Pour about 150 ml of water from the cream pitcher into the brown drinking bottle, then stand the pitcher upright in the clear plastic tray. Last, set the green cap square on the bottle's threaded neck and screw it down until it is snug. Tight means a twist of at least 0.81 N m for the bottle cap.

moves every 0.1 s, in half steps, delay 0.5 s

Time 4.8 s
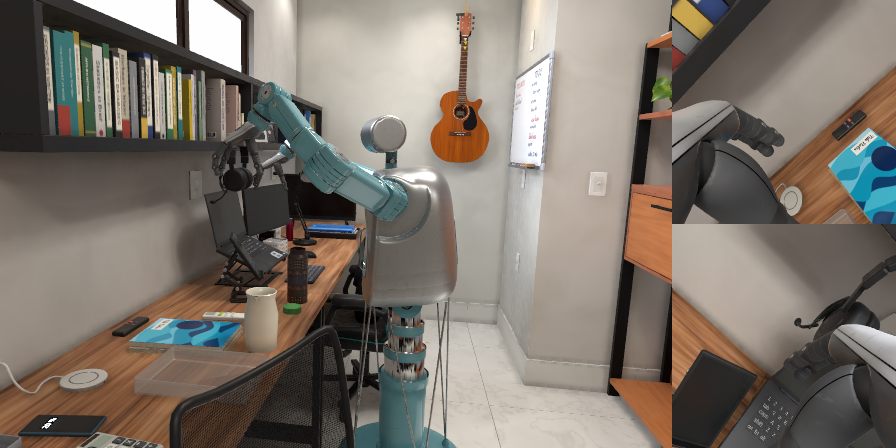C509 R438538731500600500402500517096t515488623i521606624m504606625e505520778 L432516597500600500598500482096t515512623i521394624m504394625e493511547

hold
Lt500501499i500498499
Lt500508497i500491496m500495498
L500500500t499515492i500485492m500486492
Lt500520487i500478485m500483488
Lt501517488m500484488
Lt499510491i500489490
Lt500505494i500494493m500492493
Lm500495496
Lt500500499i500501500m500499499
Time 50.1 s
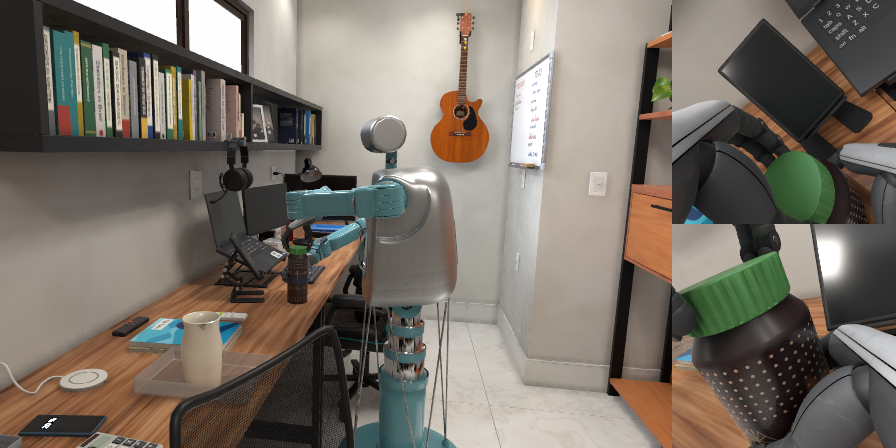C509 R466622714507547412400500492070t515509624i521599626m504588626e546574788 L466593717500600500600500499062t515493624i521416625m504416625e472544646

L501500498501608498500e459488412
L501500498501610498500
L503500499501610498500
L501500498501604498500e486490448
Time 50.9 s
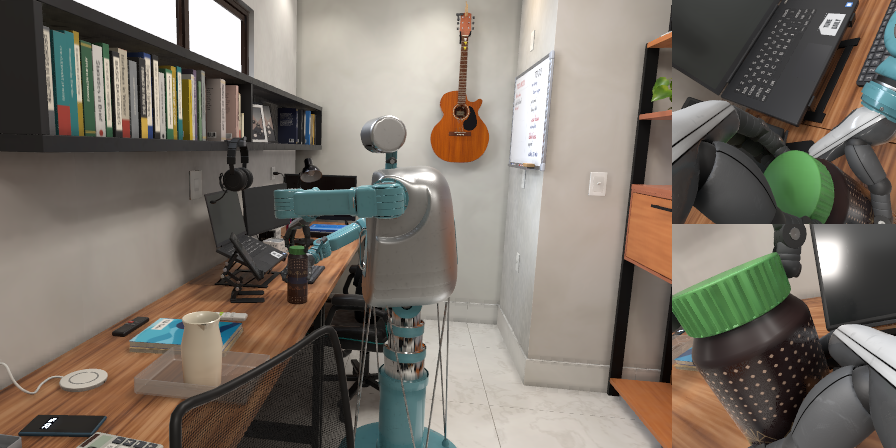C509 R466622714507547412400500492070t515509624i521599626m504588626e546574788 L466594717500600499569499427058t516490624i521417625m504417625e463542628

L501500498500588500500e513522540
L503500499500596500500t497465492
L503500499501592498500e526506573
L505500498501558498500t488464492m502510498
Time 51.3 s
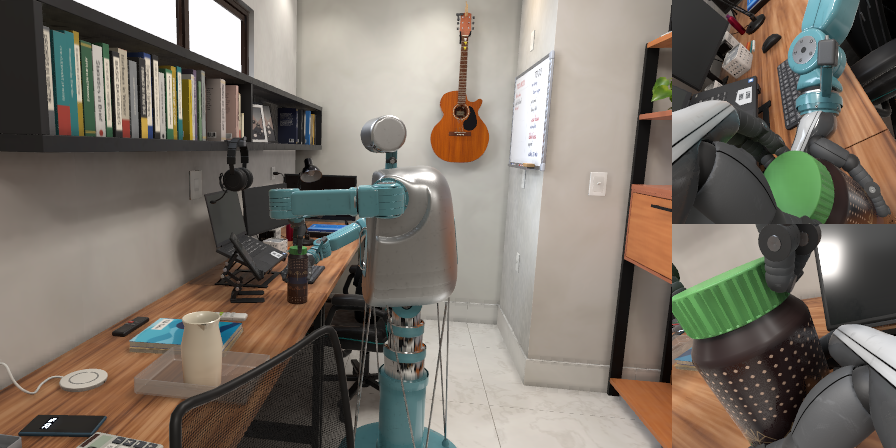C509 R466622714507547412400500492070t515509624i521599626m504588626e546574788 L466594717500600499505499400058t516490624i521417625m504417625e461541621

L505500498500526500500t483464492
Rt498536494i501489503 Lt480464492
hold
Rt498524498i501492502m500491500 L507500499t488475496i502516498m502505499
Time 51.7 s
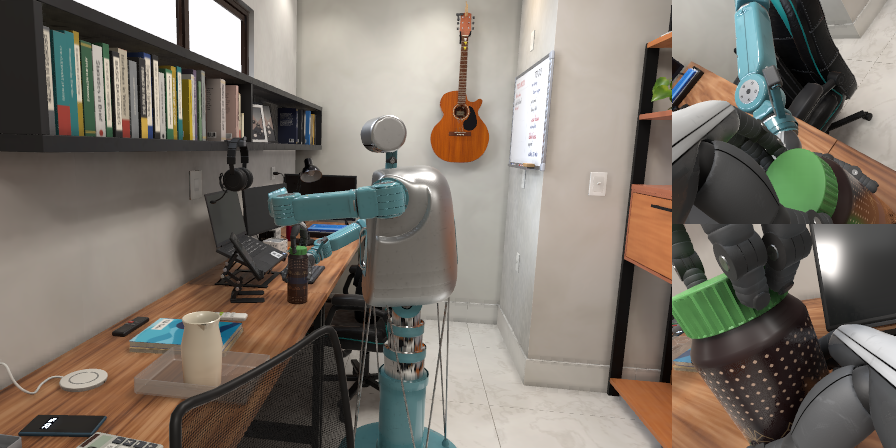C509 R466622714506547412400500493070t517509624i521599626m504589626e546574788 L465594716500600500445500416056t525490624i519417625m503420625e464546629

Rt500506500i500497501m500498500 Lt497494500i501504500m501501500
Rt500501500i500499500m500501500 Lt501501500i500499500m500499500
Rt500500499i499500500m500502500 Lt500502500i500499500m500499500
Rt500500499i499501500m500503500 Li500498500m500498500
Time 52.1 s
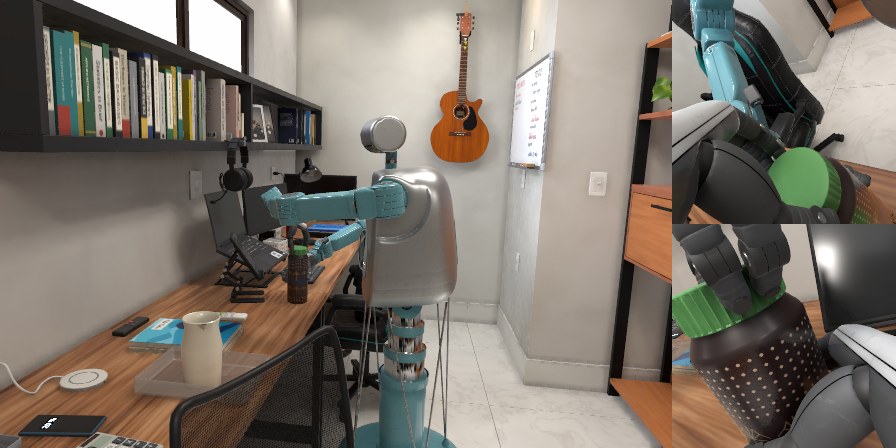C509 R466622714504547412400499495071t518508624i521600626m504589626e547574788 L465594717501600501428502431055t529490624i518418625m502421625e465546634

Rt501500500i500502499m500503500 Lt499502500i500498500m500497500
Rt500494500i500503499m500507500 Lt495506500i501493500m501492500
Rt499486500i501505499m500511500 Lt490511500i502488500m501485500
Rt498483498i501507498m500514499 Lt489509500i502489500m502487500
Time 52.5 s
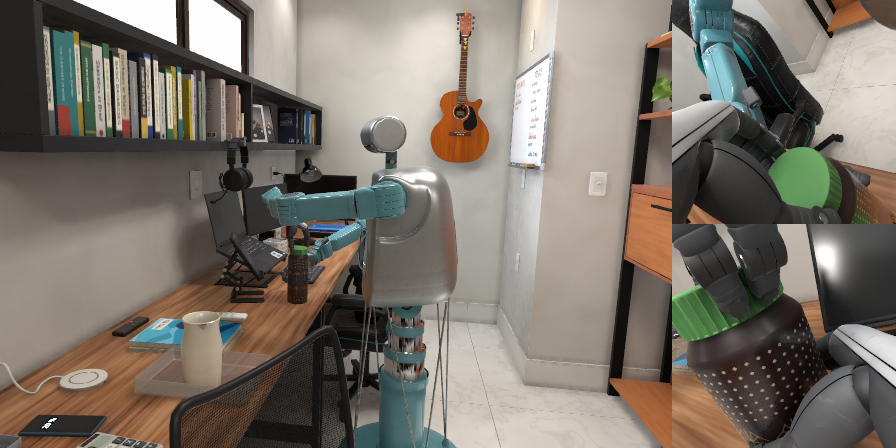C509 R466621714505547412400499494074t517505625i521600626m504589626e547574788 L466593717501600501427501431058t530491624i518417625m502421625e466546634

Rt498488498i501506498 Lt491505500i502494500m501492500
Rt499496499i500504498 Lt494501500i501500500m501498500
Rt499500500i500502499 Li501502500
hold
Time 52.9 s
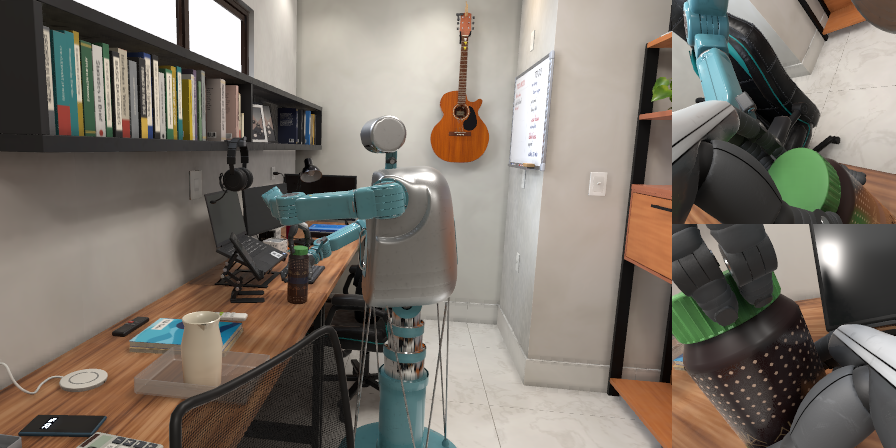C509 R466622714507547412400500492080t518502624i521600626m504593626e546574788 L466594716501600501426501433064t529494624i518413625m502417625e466546635

Lt499499500
hold
hold
hold
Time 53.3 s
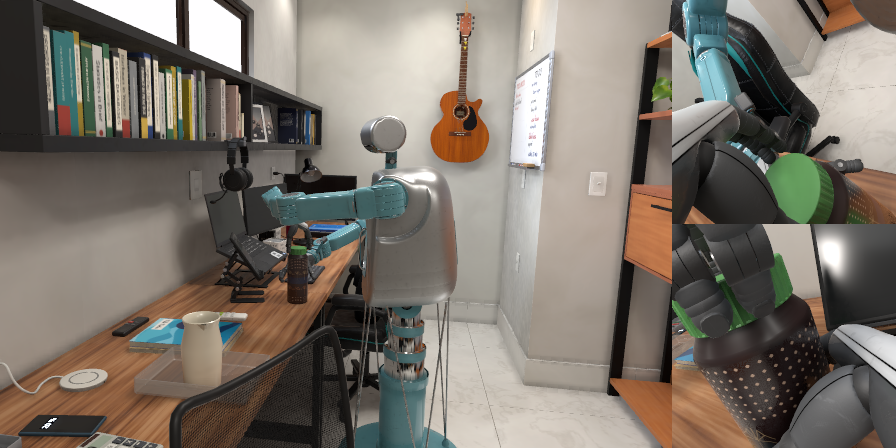C509 R466622714507547412400500492096t516486622i521608623m504606625e546574788 L466594716501600500425501433084t517502624i520403625m503404625e466546635

hold
hold
hold
hold
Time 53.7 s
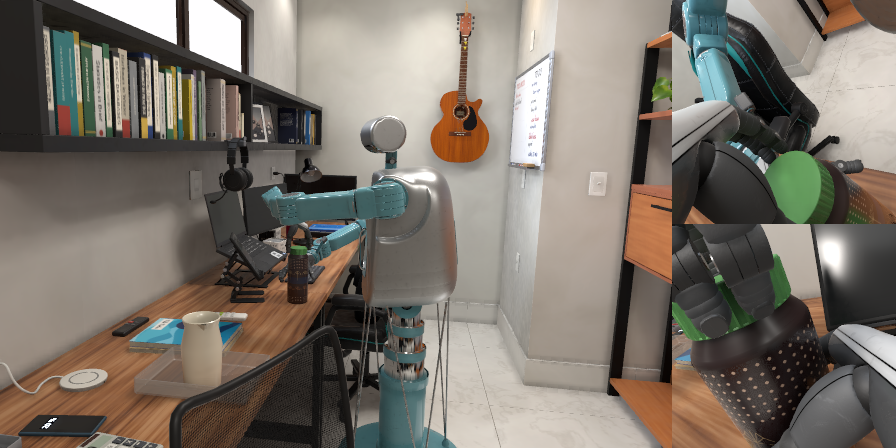C509 R466622714507547412400500492096t515488623i521606624m504607625e546574788 L466594716501600500425501433082t516502624i521405625m504404625e466546635

hold
Ri500502499
hold
hold
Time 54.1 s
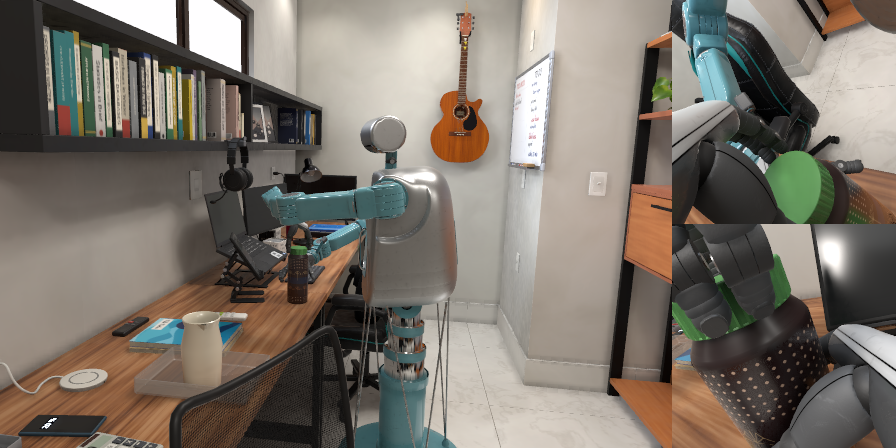C509 R466622714507547412400500492096t515488623i521606624m504607625e546574788 L466594716501600500425501433082t516502624i521405625m504404625e466546635

hold
Ri500504498
hold
hold
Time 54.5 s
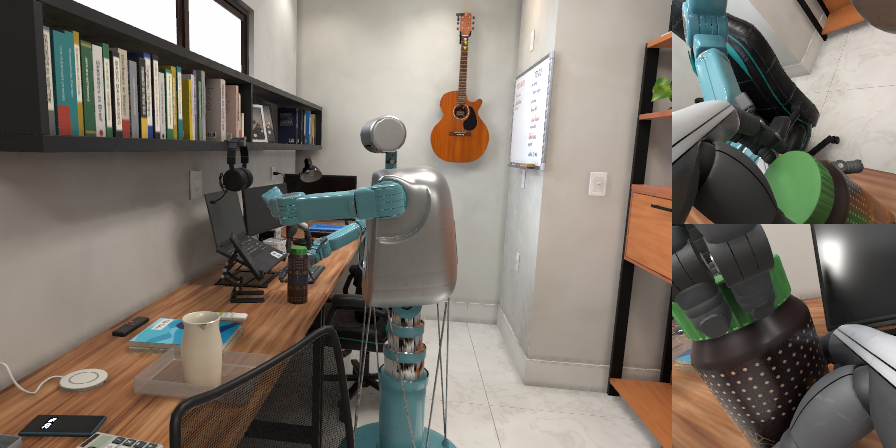C509 R466622714507547412400500492096t515488623i521606624m504607625e546574788 L466594716501600500425501433082t516502624i521405625m504404625e466546635

Ri500505498
hold
hold
hold
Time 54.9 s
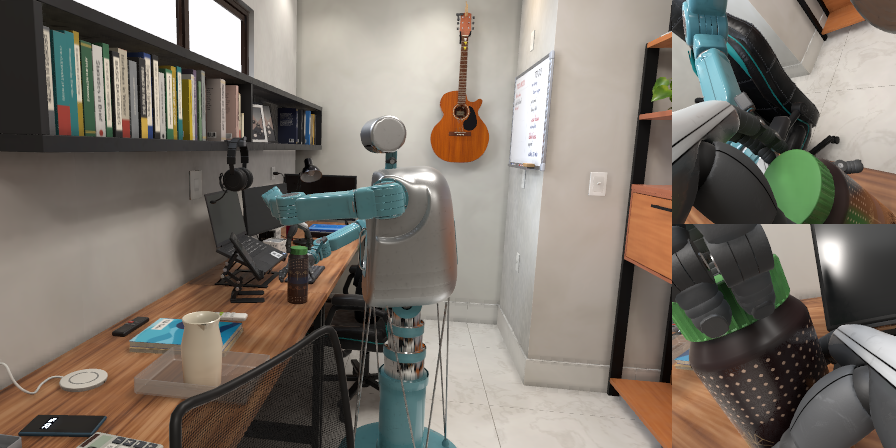C509 R466622714507547412400500492096t515488623i521604625m504607625e546574788 L466594716501600500425501433082t516502624i521405625m504404625e466546635

hold
hold
hold
Ri501502499
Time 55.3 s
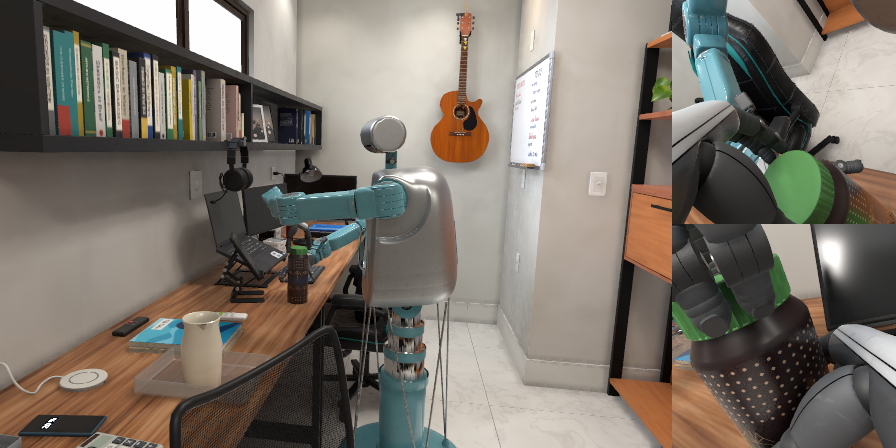C509 R466622714507547412400500492096t515488623i521606624m504607625e546574788 L466594716501600500425501433082t516502624i521405625m504404625e466546635

hold
hold
Ri500502498
Ri500503498
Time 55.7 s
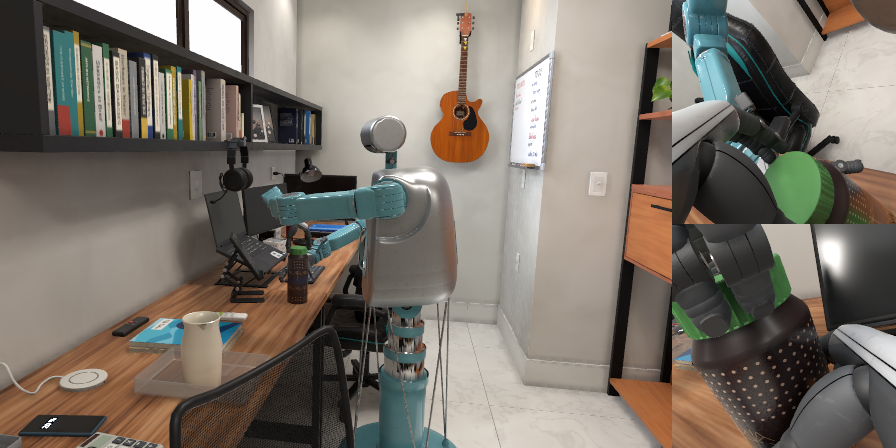C509 R466622714507547412400500492096t515488623i521607624m504607625e546574788 L466594716501600500425501433082t516502624i521405625m504404625e466546635

hold
Ri500504497
Ri500505497
Ri500506497
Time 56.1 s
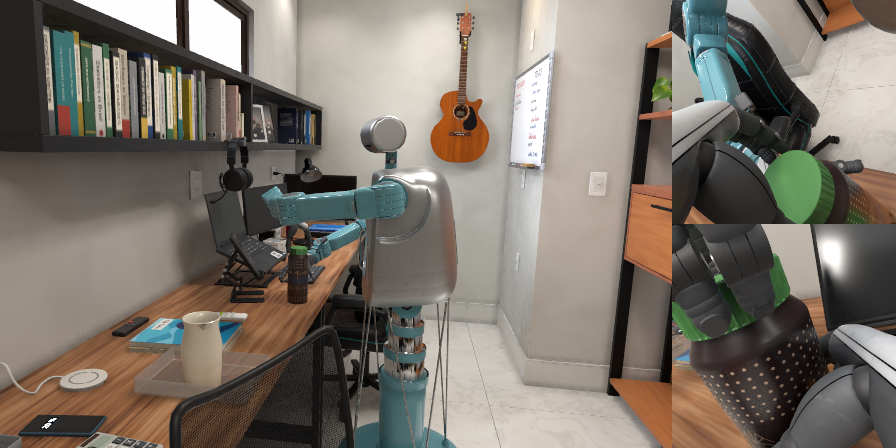C509 R466622714507547412400500492096t515488623i522605624m504607625e546574788 L466594716501600500425501433082t516502624i521405625m504404625e466546635

Ri500506497
hold
Ri500505497
hold
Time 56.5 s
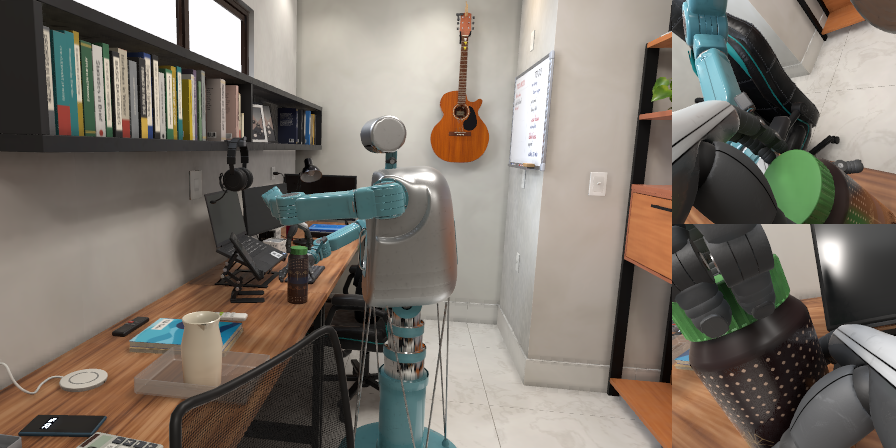C509 R466622714507547412400500492096t515488623i521605624m504607625e546574788 L466594716501600500425501433082t516502624i521405625m504404625e466546635

Ri501505497
R500498504 L500496500t499501500i500499500
R498492513 L500482500499500502500
R497486523 L501462498m500499500
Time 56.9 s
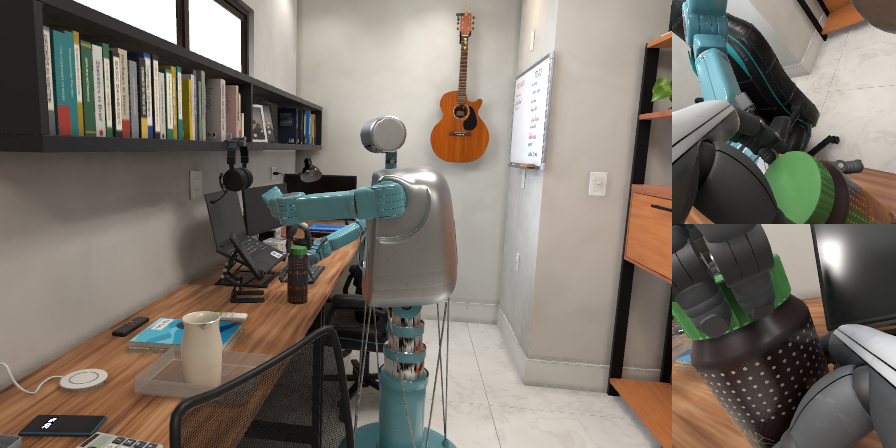C509 R466622714507547412400500492096t515488623i521607624m504607625e546574788 L466594716501600500425501433082t516502624i521405625m504404625e466546635

R498482535i499500500 L505440491e491454487
R497478546i500498501 L516432477e484446470
R494468560 L533438452e479458440
R493464571 L548450432e477472421
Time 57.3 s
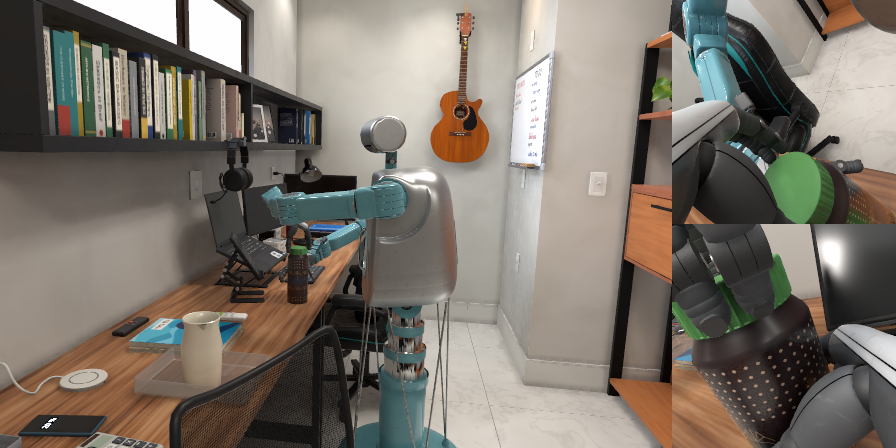C509 R466621714507547412400500492096t515488623i521608623m504607625e546574788 L466593716501600500426501433082t515502624i521405625m504404625e466546635

R493462571 L550460429e482478421
R494466564 L545470438e488484436
R494472551 L532478454499500497500
R496482534 L521484468
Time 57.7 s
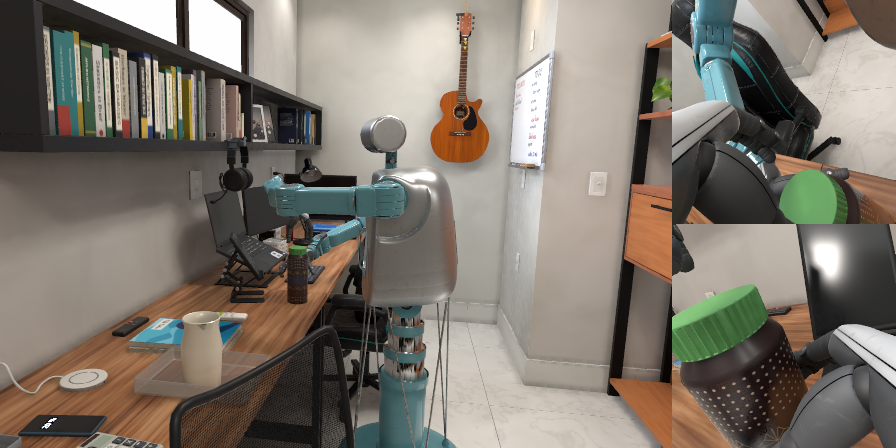C509 R465618721507547412400500492096t515487623i521607624m504607625e548570790 L468582714499600500426500433084t515503624i521404625m504404625e464538632

R499492515 L510492485
hold
hold
R500500500
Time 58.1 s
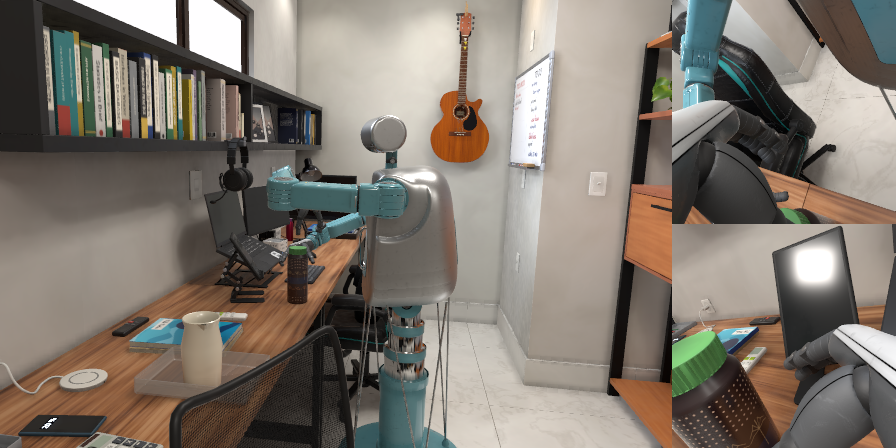C509 R464610736507547412400500492096t515487623i521606624m504607625e550564794 L477573700499600500426500433084t515503624i521404625m504404625e460532616

hold
hold
hold
hold
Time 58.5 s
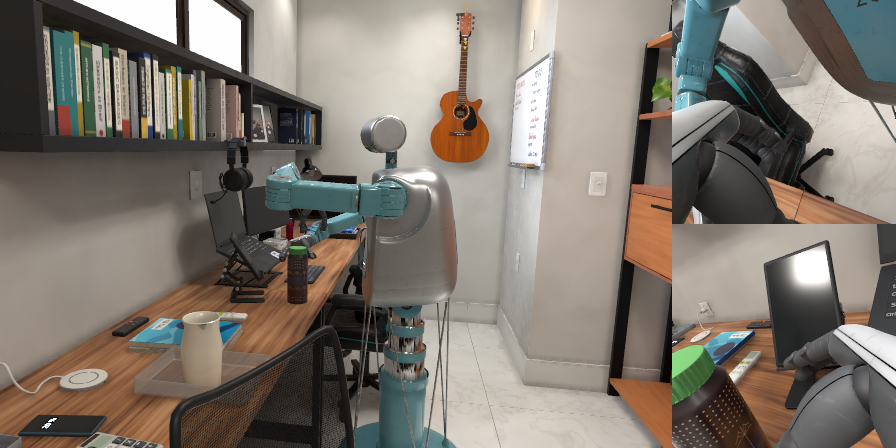C509 R464608740507547412400500492096t515488623i521606624m504607625e551562794 L480571696500600500426500433084t515503624i521404625m504404625e459532612

hold
hold
hold
hold
